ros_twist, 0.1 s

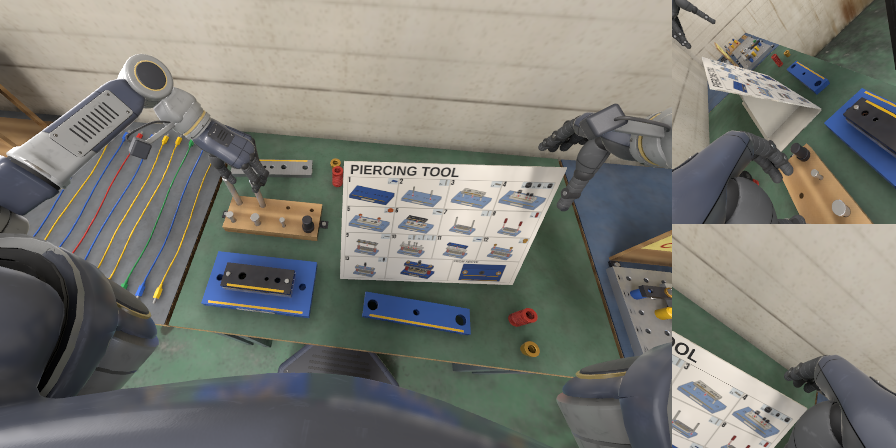R 432 -300 326, 0 0 -100, 100 0 0, 96, tips 15 -12 123, 21 106 124, 4 106 125, -13 107 122, -28 104 102. L 438 259 185, -1 -1 -100, 12 99 -1, 41, tips 14 -19 124, 24 -75 126, 6 -75 125, -10 -40 66, -21 -39 60. Base. Head 8 62. Camera 97 9 693, 46 7 -88, 14 -99 0

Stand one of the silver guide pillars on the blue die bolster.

right_twist: {linear: {x: 0.000, y: 0.000, z: 0.000}, angular: {x: 0.00, y: 0.00, z: 0.00}}
right_gripper: {position: 0.096}
right_thumb: {thumb_x: 0.000, thumb_y: 0.000, thumb_z: 0.000}
right_index: {index_x: 0.000, index_y: 0.000, index_z: 0.000}
right_middle: {middle_x: 0.000, middle_y: 0.000, middle_z: 0.000}
right_ring: {ring_x: 0.000, ring_y: 0.000, ring_z: 0.000}
right_little: {little_x: 0.000, little_y: 0.000, little_z: 0.000}
left_twist: {linear: {x: 0.120, y: 0.018, z: -0.053}, angular: {x: 0.03, y: 0.01, z: 0.23}}
left_gripper: {position: 0.042}
left_thumb: {thumb_x: 0.000, thumb_y: 0.000, thumb_z: 0.000}
left_index: {index_x: 0.000, index_y: 0.000, index_z: 0.000}
left_middle: {middle_x: 0.000, middle_y: 0.000, middle_z: 0.000}
left_ring: {ring_x: 0.000, ring_y: 0.000, ring_z: 0.000}
left_little: {little_x: 0.000, little_y: 0.000, little_z: 0.000}
cmd_vel: {linear: {x: 0.000, y: 0.000}, angular: {z: 0.00}}
head: {pan: 0.00, tilt: 0.00}
